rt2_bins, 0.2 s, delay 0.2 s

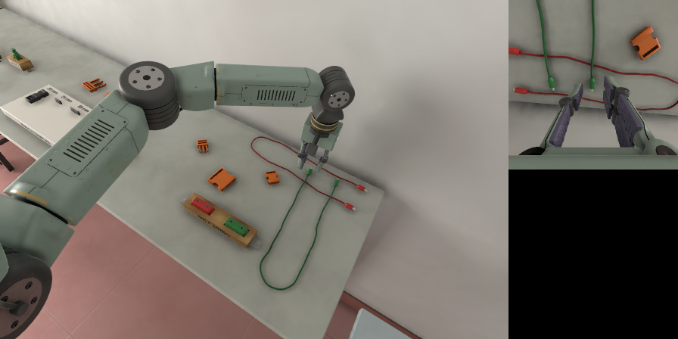R 819 -274 51, 7 0 -100, 2 100 0, 34. Base. Camera 251 -326 627, 61 23 -75, 43 -90 7

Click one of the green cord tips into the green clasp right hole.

0 128 128 119 128 128 127 207 128 128 128
